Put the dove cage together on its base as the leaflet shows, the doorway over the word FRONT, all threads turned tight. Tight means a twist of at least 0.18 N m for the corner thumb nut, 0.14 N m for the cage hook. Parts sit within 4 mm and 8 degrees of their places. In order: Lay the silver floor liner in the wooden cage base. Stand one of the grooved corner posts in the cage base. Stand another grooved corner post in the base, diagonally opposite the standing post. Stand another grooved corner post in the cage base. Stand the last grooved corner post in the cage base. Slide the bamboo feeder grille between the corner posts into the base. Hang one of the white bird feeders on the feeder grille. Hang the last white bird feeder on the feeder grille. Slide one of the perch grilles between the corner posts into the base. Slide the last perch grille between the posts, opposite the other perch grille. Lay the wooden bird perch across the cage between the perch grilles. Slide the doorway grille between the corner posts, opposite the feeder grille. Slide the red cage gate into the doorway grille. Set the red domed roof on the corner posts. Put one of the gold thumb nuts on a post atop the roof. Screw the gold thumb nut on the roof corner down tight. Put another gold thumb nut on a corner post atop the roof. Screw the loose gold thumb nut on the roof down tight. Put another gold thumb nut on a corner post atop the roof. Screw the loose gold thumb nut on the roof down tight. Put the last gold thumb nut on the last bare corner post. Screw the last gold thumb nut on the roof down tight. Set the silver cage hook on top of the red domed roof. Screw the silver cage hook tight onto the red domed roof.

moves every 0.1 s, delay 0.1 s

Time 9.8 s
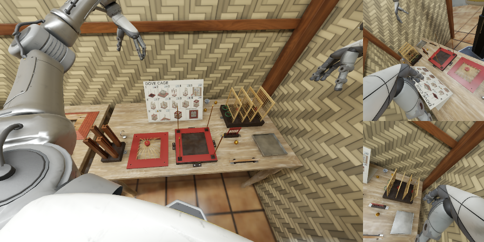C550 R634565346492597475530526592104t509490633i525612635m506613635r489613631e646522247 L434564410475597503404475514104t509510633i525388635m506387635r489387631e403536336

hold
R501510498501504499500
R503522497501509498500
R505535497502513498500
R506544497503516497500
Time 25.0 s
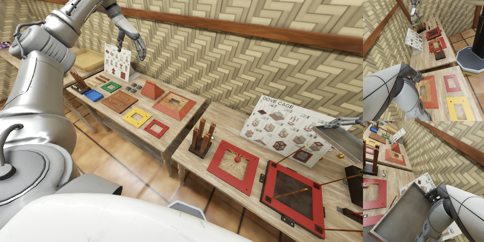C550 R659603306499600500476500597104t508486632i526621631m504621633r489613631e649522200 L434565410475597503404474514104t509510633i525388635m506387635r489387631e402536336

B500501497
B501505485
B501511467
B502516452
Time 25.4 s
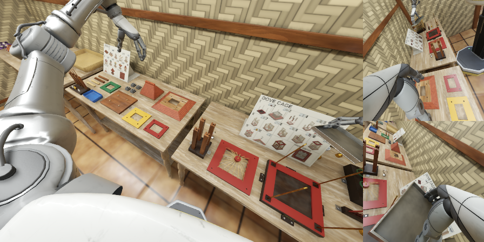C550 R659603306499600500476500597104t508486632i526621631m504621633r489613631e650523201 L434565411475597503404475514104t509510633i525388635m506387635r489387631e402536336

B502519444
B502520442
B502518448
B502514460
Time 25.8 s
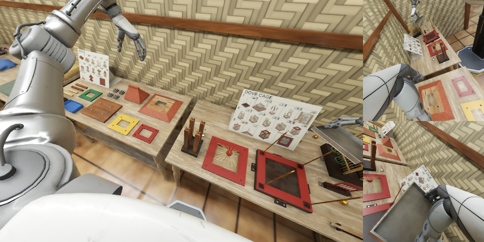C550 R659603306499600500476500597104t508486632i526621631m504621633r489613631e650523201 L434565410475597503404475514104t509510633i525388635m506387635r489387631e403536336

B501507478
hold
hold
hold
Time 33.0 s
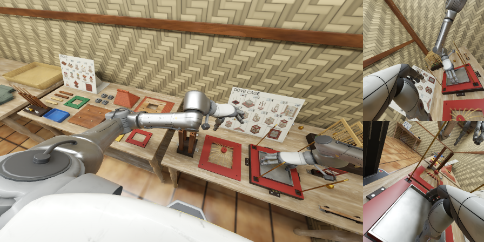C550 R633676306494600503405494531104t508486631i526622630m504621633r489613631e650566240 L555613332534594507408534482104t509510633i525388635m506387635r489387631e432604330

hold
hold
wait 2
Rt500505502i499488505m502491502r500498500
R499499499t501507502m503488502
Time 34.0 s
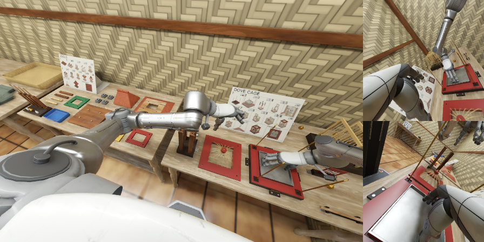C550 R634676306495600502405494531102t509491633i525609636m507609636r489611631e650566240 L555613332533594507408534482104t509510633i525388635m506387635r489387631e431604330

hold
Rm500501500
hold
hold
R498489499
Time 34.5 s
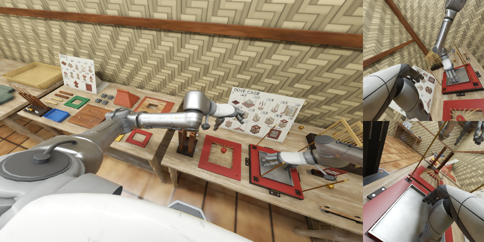C550 R634675306495600502405495531100t509492633i525606637m506611635r489611631e650565240 L555613332533594506408534482104t509510633i525388635m506387635r489387631e431604330

R497476500
R493464501500497500500t500499500
R486460502500494500500t500497500e502474501
R475461507500489500500e499477510
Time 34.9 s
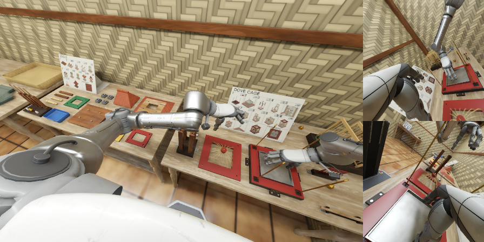C550 R632667306495600502405494529097t509495634i525606637m506611635r489611631e651559237 L554613332533594506408534482104t509510633i525388635m506387635r489387631e431604330

R464465512500483499500t500498500
R458468513499480499500
R457468513499480500500
R458470512500481500500
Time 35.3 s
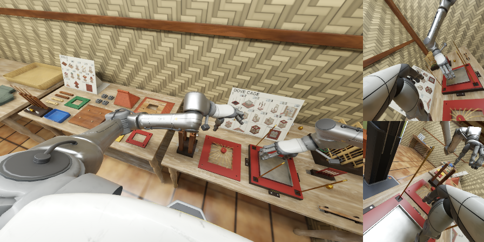C550 R619652310496600501400496507101t509491633i525606637m506611635r489611631e651551242 L555615332533594507408534482104t509510633i525388635m506387635r489387631e431605329

R462473510500482499500e490491527
R470478508499486499500e491493526
R478484506499491500500e492496518
R488492503500495501500
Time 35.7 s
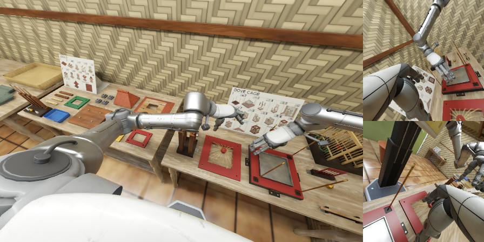C550 R603641315497600500402497481101t509491633i525606637m506611635r489611631e648547251 L555614332533594506408534482104t509510633i525388635m506387635r489387631e431605329

R496497500
R500497499500500500500
hold
B500501500
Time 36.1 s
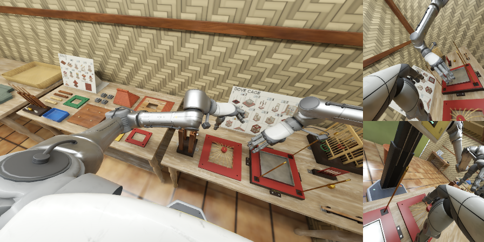C550 R600637316496600500403496477101t509491633i525606637m506611635r489611631e647544253 L555612332533594506408534481104t509510633i525388635m506387635r489387631e432604330

B496509499
B490522498
R495498499 B484535497
B481543497
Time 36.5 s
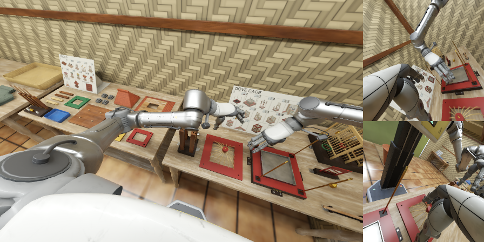C550 R599638316496600499403496477101t509491633i525606637m506611635r489611631e644544253 L553613332533594506408533481104t509510633i525388635m506387635r489387631e429604329

B480545497
B483539497
B488526497
B495511499
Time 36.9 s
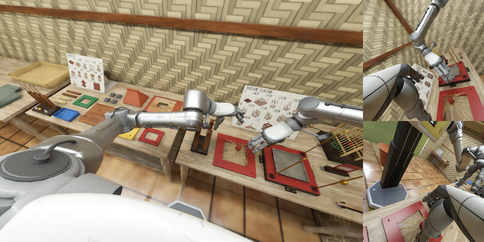C550 R601636316497600500403497477101t509491633i525606637m506611635r489611631e649544254 L555612332534594507408535482104t509510633i525388635m506387635r489387631e434604330

hold
hold
hold
hold
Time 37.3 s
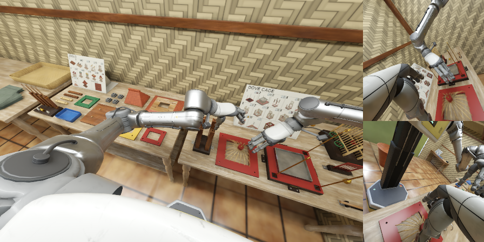C550 R600637316496600499403496477101t509491633i525606637m506611635r489611631e646544253 L555612332533594506408534482104t509510633i525388635m506387635r489387631e431604330

hold
hold
hold
hold
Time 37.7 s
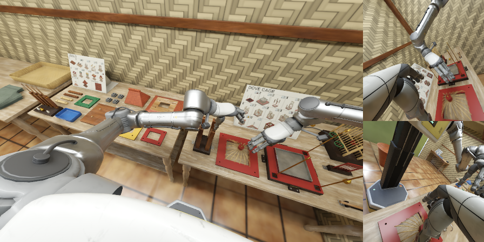C550 R601637316497600500403497477101t509491633i525606637m506611635r489611631e647544253 L555612332534594507408534482104t509510633i525388635m506387635r489387631e432604330

hold
R488494502500495500500m500499500r500498500 L491497506500499500500
R477489505500490499500t501503500i500501499m500495500r500495500 L482495514500498500500
R465484510501485499500t501507500i500498499m500492500r500492500 L473494523500497500500
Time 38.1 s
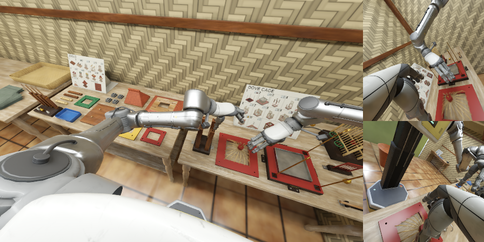C550 R599636316496600499403496474101t509492634i525606637m506611635r489611631e646544255 L553612333533594507408534481104t509510633i525388635m506387635r489387631e430603330

R458481513501481499500t501509500i500495499m500490500r500490500e481498536 L467493529500497500500
R454479513500478499500t502510500m500489500r500490500e475495542 L465491533500496499500
R452478513500477499500t502510500i500495499m500489500r500489500e471494543 L463491534500495500500
R452477513500478500500t502510500i500493499m500489500r500489500e468496543 L463492534500496500500
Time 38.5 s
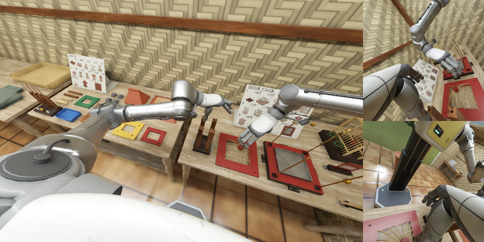C550 R583628321498600499414498449082t511502634i524600636m506599635r489599631e639542268 L541609346533594508409535476104t509510633i525388635m506387635r489387631e417597330

R452477513500478500500t502510500i500490500m500490500r500489500e464497543 L464491533500496500500
R452478513501477499500t502511500i500490500m500490500r500490500e461497541 L464490533500495500500
R452479514501477499500t502510500i500489500m500495500r500495500e457495539 L464491534500495500500
R452478514501478499500t500503500i500495500m500495500r500496500 L466491532500496500500
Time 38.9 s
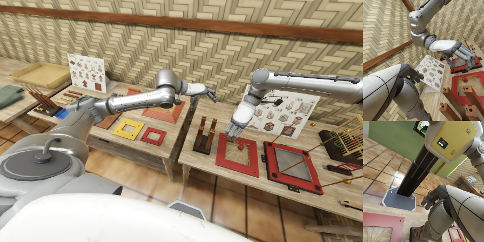C550 R562619328499600500437499422057t513515634i524590636m506585635r489585631e625540285 L525605361533594510411534470104t509510633i525388635m506387635r489387631e403587328

R455480513500479499500t500502500i500495500 L469492529500497500500
R464491509500482500500i500499500m500499500 L476493522501497500500
R475505506501488500500t500509499i500494499m500498499e469507519 L484495515
R488515502501494500500t500501500i500498500m501500500e481508511 L493497506500499501500
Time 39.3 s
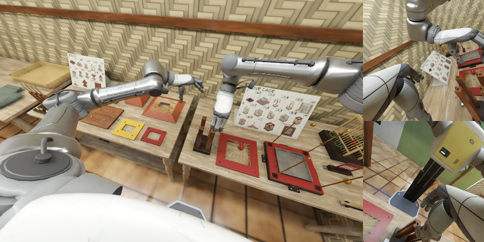C550 R543612333500600499464499407046t513519634i524583636m506581635r489581631e607538299 L512602374533594512413535466104t509510633i525388635m506387635r489387631e394579326

R498518499t500503500i500497500m500498500 L500498500500499501500
R502512498t499497500i501501500m500501500
Rt500498500
Ri500501500m500501500
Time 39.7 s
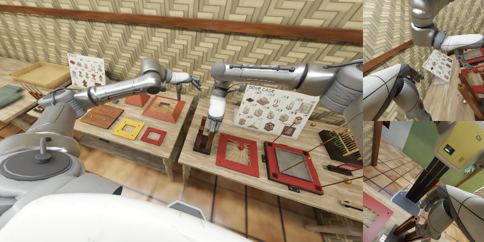C550 R540618334500600500469500405041t514523634i525579635m506580635r489581631e602542301 L510601376532594513413534465104t509510633i525388635m506387635r489387631e392577325

hold
hold
hold
hold
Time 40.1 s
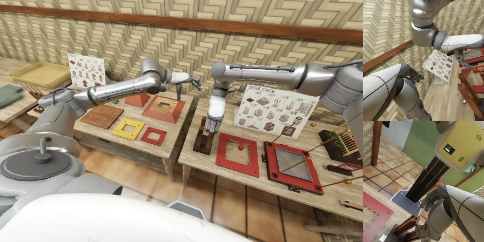C550 R540618334500600500469500405044t514521634i525581635m506581635r489581631e602542301 L510602376532594513413534465104t509510633i525388635m506387635r489387631e393578325

hold
hold
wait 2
R501500498 L502499498
hold
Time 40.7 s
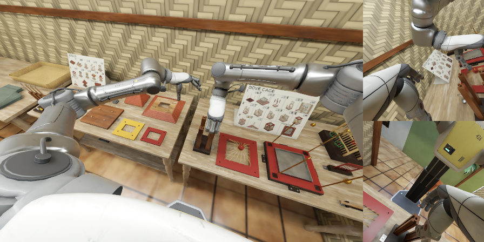C550 R540618334500600500469500405044t514521634i525581635m506581635r489581631e602542301 L510602376532594513413534465104t509510633i525388635m506387635r489387631e393578325

hold
hold
R502507498 L501499498
R502516497
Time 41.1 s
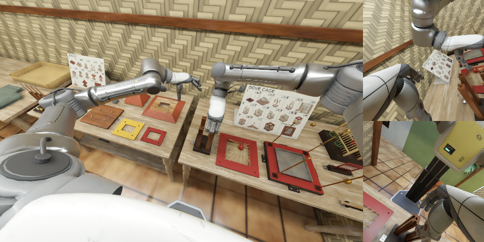C550 R540619334500600500469500405044t514521634i525581635m506581635r489581631e602542301 L510602376532594513413534465104t509510633i525388635m506387635r489387631e393578326

R502520497
R502520498
R501517498
R500511498
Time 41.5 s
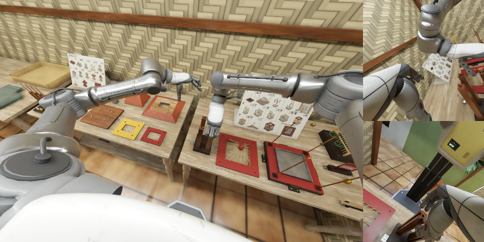C550 R541628334500600500469500405044t514521634i525581635m506581635r489581631e602547301 L510602375532594513413534465104t509510633i525388635m506387635r489387631e393578326

R500505498
hold
hold
Rt501506500i500493500m500493500
Rt502513501i502494501m500494502
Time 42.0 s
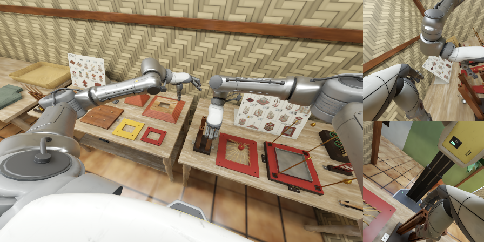C550 R541630334500600500469500405044t514521634i525581635m506581635r489581631e602550302 L510602375532594513413534465104t509510633i525388635m506387635r489387631e393578326

Rt502513501i502494501m500494502
Rt502513500i500494500m500492500
Ri499493500m500491499
Rt501506499i499492499m500491498
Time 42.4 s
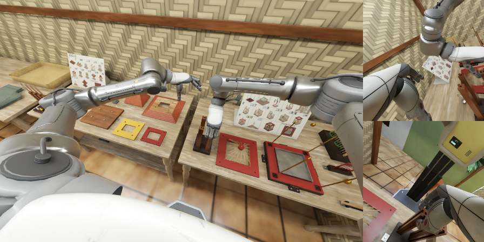C550 R541630334500600500469500405022t516535635i526573636m506573637r489581631e602550302 L510602375532594513413534465104t509510633i525388635m506387635r489387631e393578326

Rt502511499i499493500m500490498
Rt503517496i499492499m500490497
Rt504523494i499491498
Rt504521494
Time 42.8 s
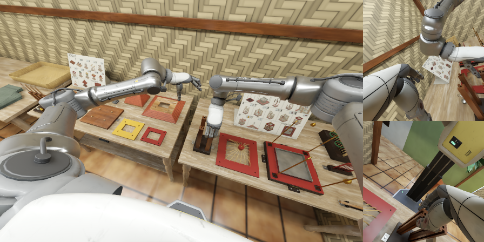C550 R541630334500600500469500405018t516534636i526569637m507569637r489581631e602549302 L510602375532594513413534465104t509510633i525388635m506387635r489387631e393578326

Rt504521494
hold
R501498498
R501489498e499492501
R501477499500501500500e500485499
R504466499500503500500e505481497
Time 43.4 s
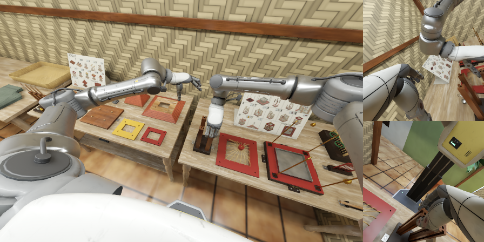C550 R541628333500600500469500405018t516535636i526570637m507569637r489581631e602548301 L510602375532594513413534465104t509510633i525388635m506387635r489387631e393578325

R511461498500506500500e512480493 L502498497
R525464497500514500500e524479485 L509498491
R538471496499522500500e535483476 L518500484
R547475497499526500500e539484470 L529500477
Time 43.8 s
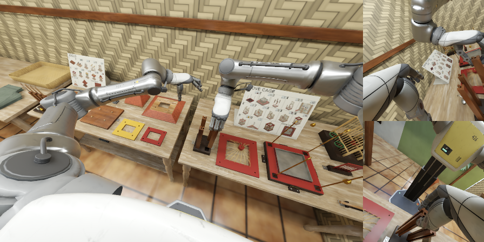C550 R546613333501600500458501409018t516535636i526570637m507569637r489581631e610538297 L512602374532594513413534465104t509510633i525388635m506387635r489387631e394579326

R550478497499528499500e538486467 L536500472
R550478497499528499500e535484464 L538500468
R548478497500528499500 L539500467
R547478497500528499500 L539499466
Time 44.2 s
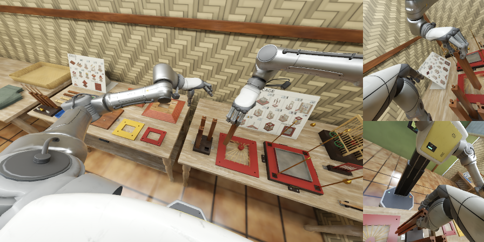C550 R566603333501600499425500434018t516535636i526570637m507569637r489581631e626531282 L525602363532594513413534465104t509510633i525388635m506387635r489387631e404587329

R548478497499528499500 L540500466
R549478497499528499500e521487464 L540500466
R548478497500528499500e517485465 L540500467
R547478497500528499500e515488465 L539500466
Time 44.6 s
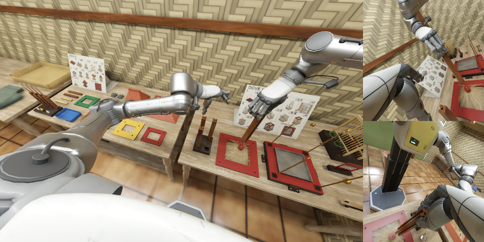C550 R588594332502600498404501471018t516535636i526570637m507569637r489581631e638525264 L543603349532594513413534465104t509510633i525388635m506387635r489387631e422596332

R547477497500528498500e513490467 L539500466
R547477497500528498500e510490470 L538500467
R546478497500528499500e508492471 L538499468
R547478498500528499500e506493474 L536500469
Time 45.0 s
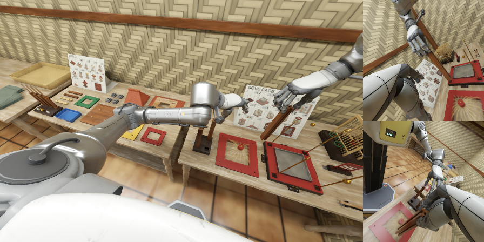C550 R609585331502600496401503514018t516535636i526570637m507569637r489581631e644519248 L561603335531594513413534465104t509510633i525388635m506387635r489387631e443601333

R547477498499528499500e504492477 L532499472
R546477498499528499500 L524500478
R546477498499528499500 L516499484
R546478497499528499500 L507499492
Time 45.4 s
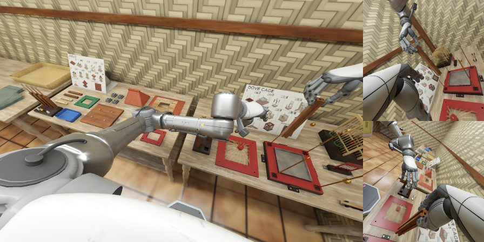C550 R630575331501600494416504554018t516535636i526570637m507569637r489581631e646516236 L575603324531594513413534465104t509510633i525388635m506387635r489387631e460603331

R546477498500528500500
R546477498500528500500e499493491 L498499499
R546478497499528499500
R546477498499528499500
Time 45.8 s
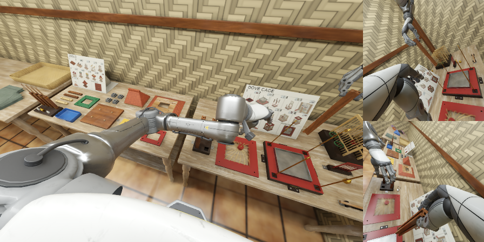C550 R651566330497600493446504584018t516536636i526570637m507569637r489581631e646513229 L577603322532594513413534465104t509510633i525388635m506387635r489387631e463603330

R547477498499528499500
R547478498499528499500
R546478498499528499500e496493509
R546477498499528498500e495492514
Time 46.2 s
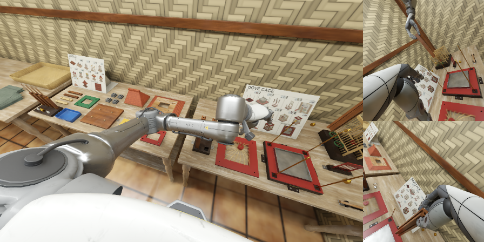C550 R672557329493600493487506599018t516536636i526570637m507569637r489581631e646512228 L577603322532594513413534465104t509510633i525388635m506387635r489387631e463603330

R543479498499527498500e495495517
R532495498499520499500e496500515
R520511499499512499500
R508519500500506498500
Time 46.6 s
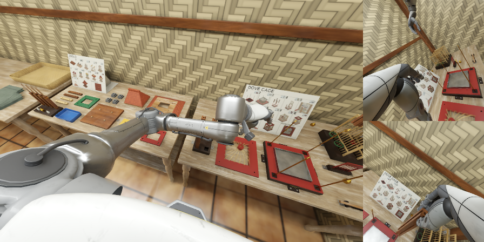C550 R691550328491599495524508597018t516536636i526570637m507569637r489581631e644509233 L577603322532594513413534465104t509510633i525388635m506387635r489387631e463603330

R500519500
R497512498500500499500
hold
hold
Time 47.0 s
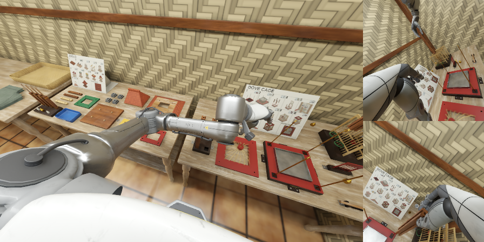C550 R694558329492600495530508595018t516536636i526570637m507569637r489581631e645511232 L577603322532594513413534465104t509510633i525388635m506387635r489387631e462603330

hold
hold
hold
hold
